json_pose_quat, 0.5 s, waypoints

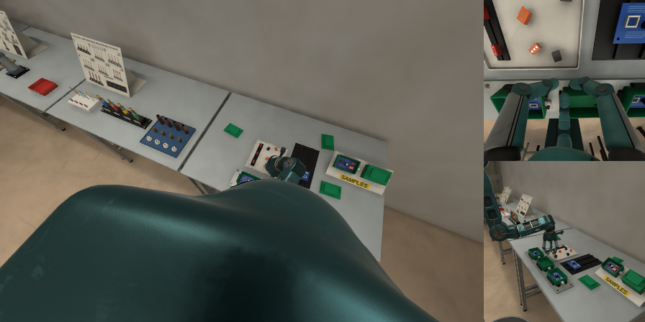R 421 8 73, 2 -1 -100, -48 -87 0, 21, tips 0 -19 153, 16 9 153, -16 9 152. Base. Camera 86 26 859, 39 19 -90, 43 -90 0
{"arm": {"position": [0.421, 0.008, 0.073], "rotation": [0.004, 0.968, -0.250, 0.012], "gripper": 0.021, "thumb": [0.000, -0.019, 0.153], "index": [0.016, 0.009, 0.153], "middle": [-0.016, 0.009, 0.152]}, "base": [0.000, 0.000, 0.000]}

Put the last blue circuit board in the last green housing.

{"arm": {"position": [0.509, -0.115, 0.067], "rotation": [0.005, 0.847, -0.531, 0.003], "gripper": 0.022, "index": [0.017, 0.009, 0.153], "middle": [-0.015, 0.009, 0.152]}}
